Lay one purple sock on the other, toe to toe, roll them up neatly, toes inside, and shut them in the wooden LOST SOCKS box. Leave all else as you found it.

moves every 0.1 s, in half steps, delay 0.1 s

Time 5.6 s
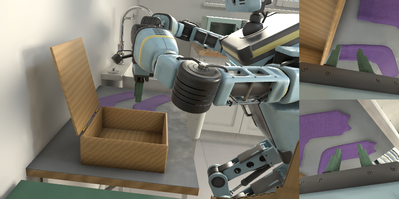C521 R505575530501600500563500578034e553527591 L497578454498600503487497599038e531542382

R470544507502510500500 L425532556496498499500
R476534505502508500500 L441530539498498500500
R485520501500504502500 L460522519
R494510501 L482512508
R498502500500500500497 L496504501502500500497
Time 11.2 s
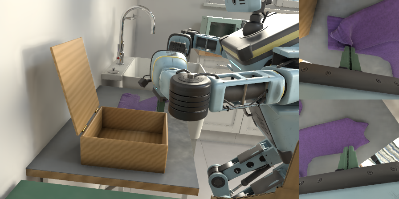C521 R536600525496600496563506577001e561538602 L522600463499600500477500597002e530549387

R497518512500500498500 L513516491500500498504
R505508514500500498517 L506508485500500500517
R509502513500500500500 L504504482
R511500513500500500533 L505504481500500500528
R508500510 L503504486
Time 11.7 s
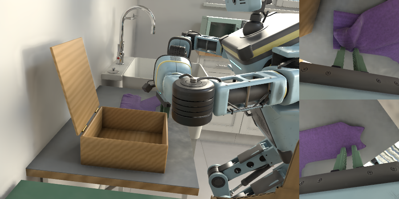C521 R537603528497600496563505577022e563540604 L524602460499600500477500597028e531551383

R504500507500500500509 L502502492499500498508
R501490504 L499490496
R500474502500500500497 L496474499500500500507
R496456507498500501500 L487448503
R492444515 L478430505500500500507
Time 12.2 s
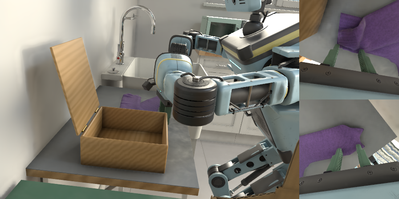C521 R537599530497600496563506577035e565539605 L524598458500600500477500597050e532550382

R489442520498500501500 L471422508
R490446518497500503500e521472515 L471426508
R493466511 L483454504
L496484501
hold
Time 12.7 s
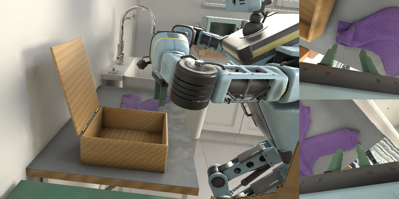C521 R535587534494600493563509577035e570533608 L519582460500600500477500597057e530541385

hold
R477498494500492500500
R454494487500482498500
R437494481502468499500
R427496480504458499500
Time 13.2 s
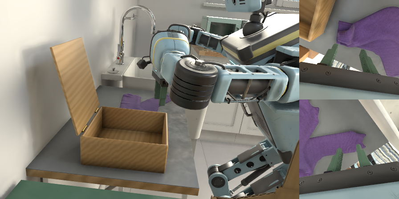C521 R529586532496600493556508583035e567533606 L519582460500600500477500597057e530541385

R427498480504456499500
R430502481504456499500
R428504481504454501500e458500453
R425506480504456501500e463496450 Le500496500
R434506482502466500500
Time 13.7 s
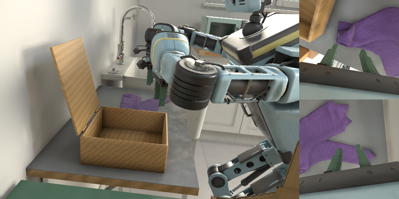C521 R509586527499600495517505599035e555533594 L519582460500600500477500597057e530541385

R450508486502476500500
R473508494 L500502500
hold
hold
hold
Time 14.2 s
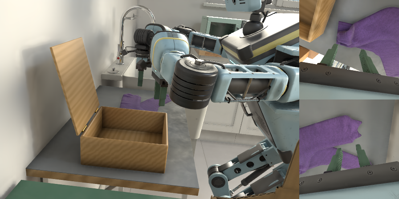C521 R500587524500600497502503600035e549534586 L519582460500600500477500597057e530541385

R495516497500500500500 L504518507500500500486
R491534496 L509536513500500500478
R491544496502498500500 L511548515
R493546496502498500500 L513552513
R495550497 L510556509
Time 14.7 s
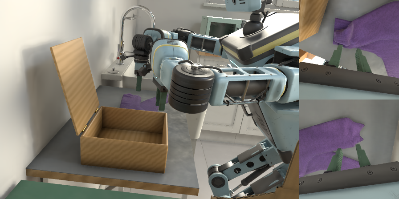C521 R498595523500600497501503600035e548537585 L520590462500600500477500597035e530544386

R496548499502498500500 L507554506
R498536500 L503542503
R500522500 L501526502
R500510500 L500512500
hold
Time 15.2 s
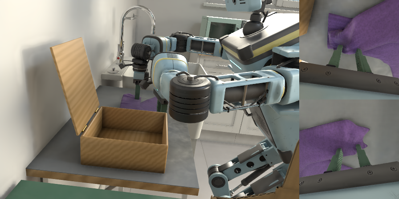C521 R497603523499600498500502600035e547542584 L522601464500600500477500597035e530551387

hold
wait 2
R500508492 L498500500500500500492
R500506484500500498490 L498500500500500500490
R501506480499500498490 L498500500500500500490
R501506480498500500490 L500500500500500500490
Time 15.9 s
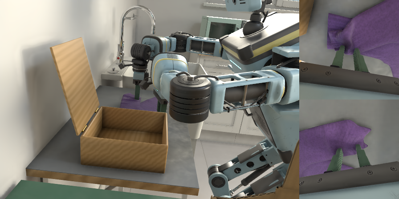C521 R497603521500600499501501600027e546542582 L522601464500600500477500597025e530551387

R501506486498500500490 L500500500500500500490
R501506488498500500490 L500500500500500500490
R501506494498500500492 L498500500500500500493
R501504496498500500493 L498496500500500500493
R500488498500504500500 L498484501
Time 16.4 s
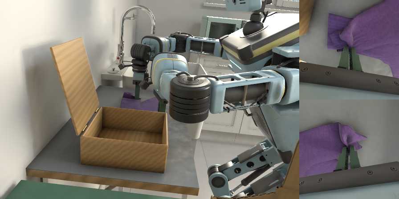C521 R497603519500600498501502600006e545542581 L522600463500600500477500597005e530551387

R502470499500512500495 L498468501
R505450503498522500500e504472507 L489450502
R506440508498530500500e509464513 L481436504500500500495
R509442513500536500500 L470436507
R513450515500536498500 L457442508
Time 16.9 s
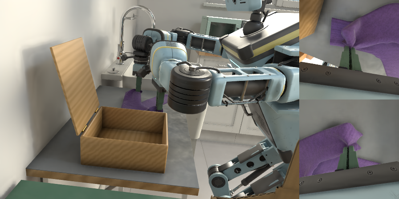C521 R498592520499600498519502598002e546536582 L518588464500600500477500597003e529545388

R515456516500536498500 L449452508
R516456520500536500500 L440456510
R523456526500536500500 L436464511
R526458529500534500500 L436472511
R526462529500528500500 L440480510
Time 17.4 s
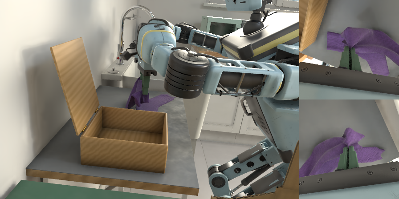C521 R503580526499600499551502586002e550530587 L503576467501600500477500597003e527538394

R524470528498520500500 L451488509
R516484518500512500500 L470494503
hold
hold
hold
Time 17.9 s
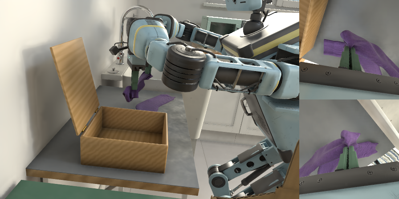C521 R507575530499600499562502579002e555527593 L495574468500600500477500597003e526536400

R517510496 L515512497
R537520492 L530526495500502500500
R555532486e513504515 L545540492
R564538482 L554546490500502500500e505520472
R568542481 L556550489500504500500e507520471
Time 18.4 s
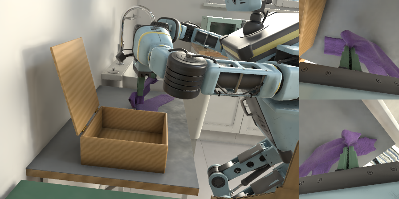C521 R516580528499600499562502579002e556528595 L502580467500600500478500597003e527539396

R566544481 L554548488500504498500e508524473
R562548482 L554552490500504498500
R559554483 L554554490500506500500
R550560487 L552554490500506500500
R536564494 L550552489500504498500
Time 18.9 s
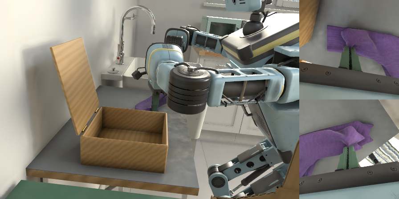C521 R534593523499600499562501579002e558533598 L517594464500600500482500598003e529546389

R516552502500500498500 L537540492
R500532508500500498510 L522526495500502500509
R497516512500500500504 L513514491
R505508515500500500515 L506510485498502500517
R510506517 L503508480499500498500
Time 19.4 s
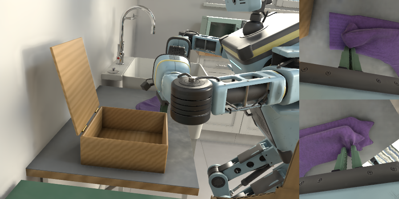C521 R537603525499600499562501579012e558539599 L524602462499600500484500599011e531551385

R512506517500500498526 L503504480500500498521
R511506515 L502506484
R506504510500500498520 L500502492498500500508
R503492505 L499492498
R501478504500500500497 L496476501498500500507
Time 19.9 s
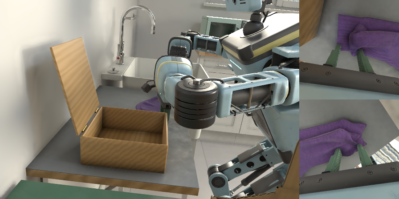C521 R539603528500600499562501579041e562540602 L524602458500600500484500599043e532551381

R496458516497500503500e521474517 L487450503500500500500
R496444526495500505497 L478428507500500500507
R496440532492500506500 L471420510
R495444530492500506500 L473426508e492456515
R495466519 L485454505e496470509
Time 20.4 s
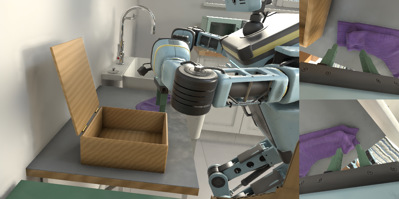C521 R538590533496600494562507578035e569535607 L519586459500600500484500599057e531544383

L494484501e499488504
hold
hold
R500500500
hold
R500510500500500502505 L500490498500500500504
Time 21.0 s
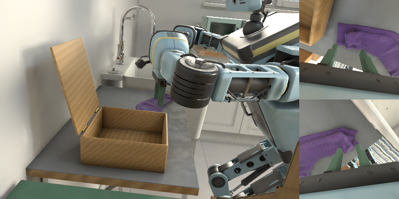C521 R538587535495600493562508578035e572533610 L518582460500600500484500599057e530540384

R499532504498500501500 L499468496
R499552506496502501508 L497446485500500500512
R497564503495502503500 L497432470e514446477
R496558499495502505500 L496432450500500500513e524442458
R497542497 L493440433500502500500e536448443
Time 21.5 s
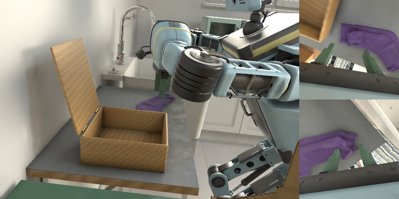C521 R537597536493599491562512578048e573539611 L518572456500600500484500599073e532533382

R496524493500502502460 L492454420500502498511e542462438
R489512485500500502460 L494468414e544482436
R484508480500500502460 L493478410500500500507e546496437
R481508477 L491486407
R485508484 L489488407498502500505
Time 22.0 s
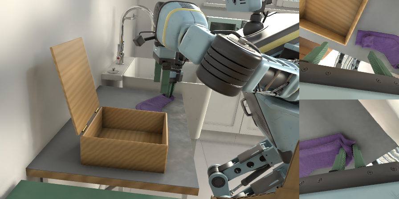C521 R535603533491599489562514577011e571541610 L516560435500600500485500599104e543525365

R493508494 L491494409
R493498494505500495500 L492496420
R488480489516500485500 L493500437
R480464481526500477500e429460434 L493502459
R474458469533500473500 L498502483
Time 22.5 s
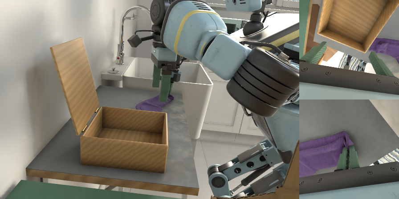C521 R533601530496600495563507577004e564540605 L514558413500600500486500599109e554529352

R468466462533500473500
R465478457533500473500
R462490454533500473500 L500500500
R464504452535498473500e442490371
R470516460533500473500e456482372
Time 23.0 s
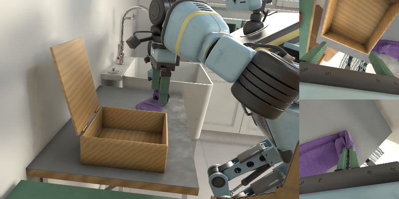C521 R524594520521594525560467573004e543532577 L514558410500600500486500599109e556529351

R478524472530500476500e471492388
R485520484523500483510e484502420
R492508492510500492503e494496457
R488494489500500502509e499478477
R481490477492500506500e503470478
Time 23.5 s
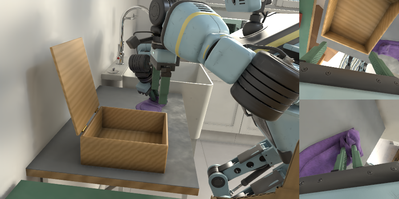C521 R519598513538580546551441562012e536531551 L514558410500600500486500599109e555529351

R476484470485500513513e504468491
R477472474476500521500
R485468484469500528509
R495474497464500529500
R504476507462498530508
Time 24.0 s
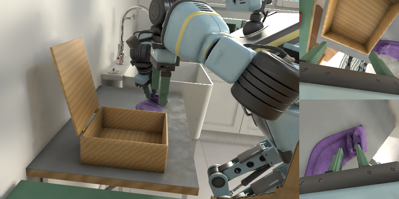C521 R514592507525592531558460571034e538522554 L514558410500600500486500599109e556529351

R513480515462500532500
R523482526462500530508
R534486539462500528500
R539488544470500524500e572500612
R537494542480500516500
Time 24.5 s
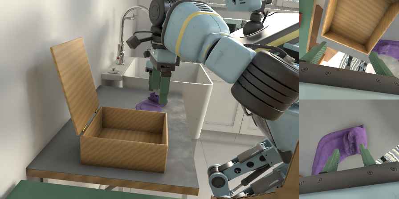C521 R518587512497600496563505577050e551518585 L514558410500600500486500599109e556529351

R526496527490500508500
R512500511
R501500502500500498503
hold
hold
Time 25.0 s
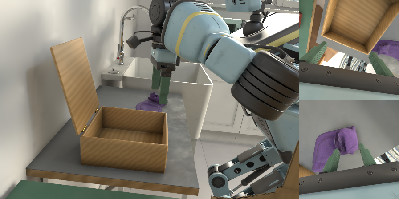C521 R524586519489598486562518576053e560519596 L514558410500600500486500599109e556529351

hold
hold
R503522503495500505500
R505542505489500510495
R505554503482500514500
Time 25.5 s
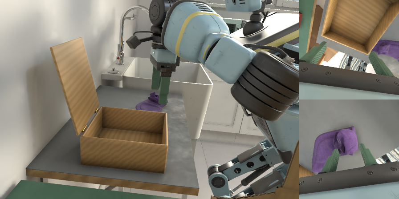C521 R524589519487598484562521576053e561520597 L514558410500600500486500599109e556529351

R502556499479500518500
R499546494484500515500
R497532493490500508460
R497520495495500503460
R499512498498500500466
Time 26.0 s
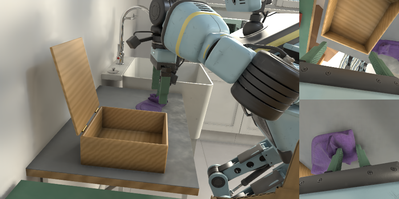C521 R524601518476593471559537572027e565531604 L514558410500600500486500599109e556529351

R499508498500500500500
R497506497
R497506497
R496504499502500499500e493494494
R495492497511500490500e479476476
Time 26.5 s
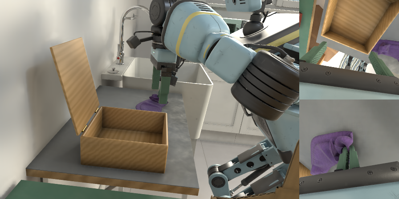C521 R524602518476593471559538572004e564532604 L514558410500600500486500599109e556529351

R491478494521500482500
R485470484528498478500
R478468478533498475500
R474474471533500473500
R469482466533500473500
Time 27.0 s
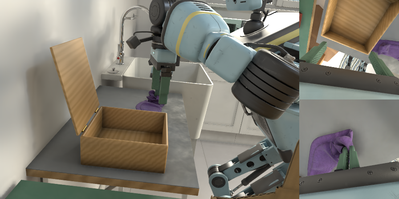C521 R520596514494600492562510578004e554523591 L514558410500600500486500599109e556529351

R467492465533498475500
R469500466533498475500
R472510471533500475500
R474518473533500475500
R480524481530498478500
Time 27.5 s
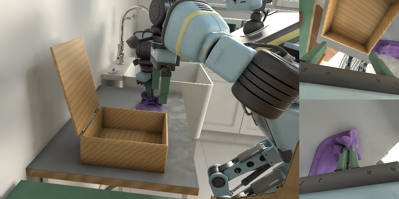C521 R512595505519596523559470575004e539522561 L514558410500600500486500599109e556529351

R489522487525498481510
R494510492515500489506
R493498494504500499517
R492488492497500505500
R491480487490500508521
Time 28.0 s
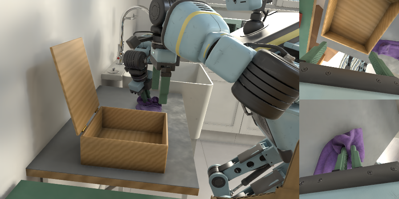C521 R509598502529589536554454570018e536529543 L514558410500600500486500599109e556529351

R491472487482500514500
R490466489477500519506e510462544
R495466495472500522500
R502472500470500524506
R508478510467502525500
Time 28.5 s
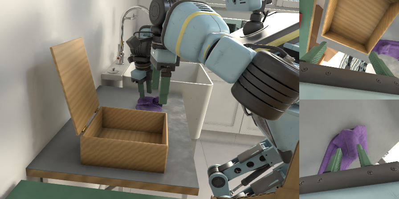C521 R507590499514597518560477577044e538521552 L514558410500600500486500599109e556529351

R515482516468502523506
R523484526470500524500
R529488534472500522500
R531492534480500516500
R526496529487500509500
